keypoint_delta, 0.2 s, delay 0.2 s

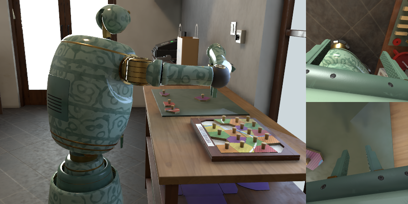R 312 360 1404, 0 100 -1, 2 -1 -100, 36. L -241 752 1620, 0 100 -1, 100 0 -8, 110. Base. Camera 1243, 0 28 96, 100 -2 0

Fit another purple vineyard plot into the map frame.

R485511613502500502497501502 L500500500500500500500500500 B500500500
